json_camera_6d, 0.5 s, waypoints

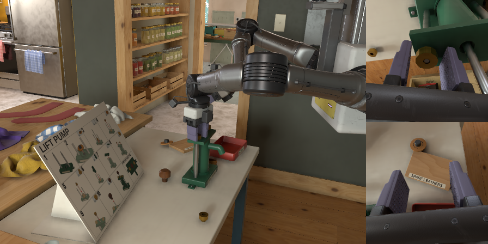R 106 -97 1488, -75 46 48, 37 -30 88, 57. L 49 43 1199, -3 94 34, 67 -23 71, 41. Base. Camera 617, 3 -94 -33
{"right": {"position": [0.106, -0.097, 1.488], "rotation": [-0.551, -0.833, -0.055, 0.371, -0.303, 0.878], "gripper": 0.057}, "left": {"position": [0.049, 0.043, 1.199], "rotation": [-0.741, -0.249, 0.623, 0.670, -0.230, 0.705], "gripper": 0.041}, "base": [0.000, 0.000, 0.000]}

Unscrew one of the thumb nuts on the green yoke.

{"right": {"position": [0.106, -0.097, 1.488], "rotation": [-0.551, -0.833, -0.055, 0.371, -0.303, 0.878], "gripper": 0.057}, "left": {"position": [0.048, 0.044, 1.199], "rotation": [-0.741, -0.249, 0.623, 0.670, -0.230, 0.706], "gripper": 0.001}, "base": [0.000, 0.000, 0.000]}
